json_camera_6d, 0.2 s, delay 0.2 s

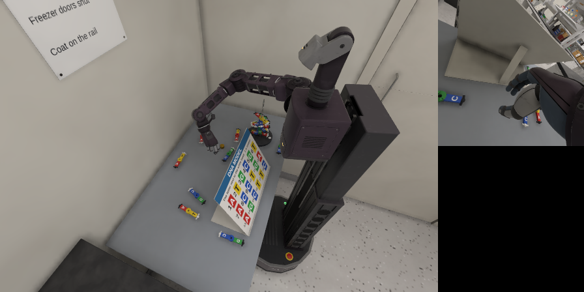R -29 16 1082, 4 65 76, 55 62 -56, 30, tips 13 18 105, 20 60 105, 5 61 105, -8 33 55, -18 33 50. Base. Camera 1752, -5 -65 -76
{"arm": {"position": [-0.029, 0.016, 1.082], "rotation": [0.835, -0.441, 0.329, 0.548, 0.618, -0.563], "gripper": 0.030, "thumb": [0.013, 0.018, 0.105], "index": [0.020, 0.060, 0.105], "middle": [0.005, 0.061, 0.105], "ring": [-0.008, 0.033, 0.055], "little": [-0.018, 0.033, 0.050]}, "base": [0.000, 0.000, 0.000]}

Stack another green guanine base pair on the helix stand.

{"arm": {"position": [0.020, 0.011, 1.141], "rotation": [0.639, -0.607, 0.473, 0.767, 0.459, -0.447], "gripper": 0.030, "thumb": [0.013, 0.017, 0.105], "index": [0.020, 0.060, 0.105], "middle": [0.005, 0.061, 0.105], "ring": [-0.008, 0.033, 0.055], "little": [-0.018, 0.032, 0.050]}, "base": [0.000, 0.000, 0.001]}
